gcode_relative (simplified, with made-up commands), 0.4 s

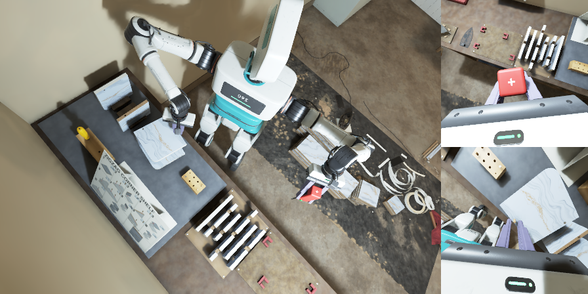R 357 -188 219, 0 -1 -100, 32 -95 1, 18. L 386 422 372, 43 7 -90, 17 -99 0, 42. Base. Camera 758 36 1317, -37 -1 -93, -47 86 18

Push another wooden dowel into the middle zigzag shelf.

T1 G91 G1 X0.0 Y0.0 Z0.4 A0.0 B0.0 C0.0 S3.1
T2 G91 G1 X0.0 Y0.0 Z0.0 A0.0 B0.0 C0.0 S31.8
